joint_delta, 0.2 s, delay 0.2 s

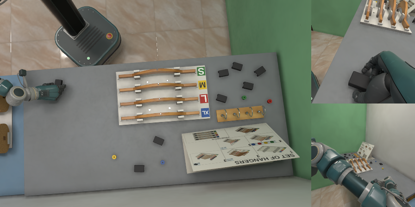R joints -35 67 11 98 114 -55 -47, 328 -345 795, -24 35 -90, 82 58 0, 29, tips 15 16 124, 15 77 126, 6 43 75, -10 40 66, -22 39 59. Torso joints 709. Base. Camera 879 -219 2119, -9 10 -99, 75 66 -1

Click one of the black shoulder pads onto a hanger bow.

R501500499500499501500483t500513500i500487500m500500500r500500499l500500500 B500500500
